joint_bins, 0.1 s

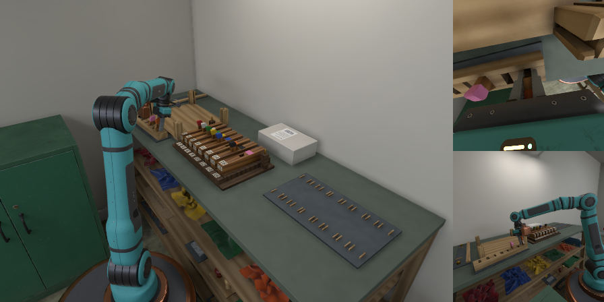R joints -52 9 94 11 87 -136, 422 534 919, -26 -3 -97, 12 -99 0, 14. Base. Camera -12 -847 1610, 45 73 -51, 85 -53 -1

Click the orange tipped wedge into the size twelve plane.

128 129 127 129 130 128 0 128 128 128
